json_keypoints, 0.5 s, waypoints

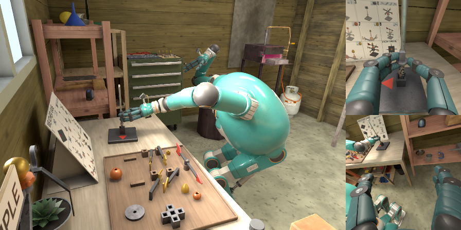R 283 -295 235, 70 51 -49, 48 -85 -21, 126, tips 0 -75 146, 12 74 147, -12 74 147. L 650 243 109, 96 17 -22, 17 -99 -1, 12, tips 0 15 145, 12 -13 146, -12 -13 145. Base. Camera 435 1253 525, -2 -93 -37, -100 1 2
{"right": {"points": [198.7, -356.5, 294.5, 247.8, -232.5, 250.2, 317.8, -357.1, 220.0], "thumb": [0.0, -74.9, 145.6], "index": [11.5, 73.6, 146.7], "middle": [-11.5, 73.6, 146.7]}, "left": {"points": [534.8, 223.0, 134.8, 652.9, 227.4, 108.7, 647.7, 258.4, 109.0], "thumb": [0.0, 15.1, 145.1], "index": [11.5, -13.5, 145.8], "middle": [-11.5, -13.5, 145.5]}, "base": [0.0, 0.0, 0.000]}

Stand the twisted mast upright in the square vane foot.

{"right": {"points": [201.3, -356.1, 294.4, 250.2, -232.2, 250.0, 320.2, -356.8, 219.6]}, "left": {"points": [535.3, 224.5, 118.1, 652.0, 233.1, 89.7, 648.9, 252.9, 89.9], "thumb": [0.0, -16.5, 126.8], "index": [11.5, 11.9, 133.5], "middle": [-11.5, 10.8, 134.2]}}
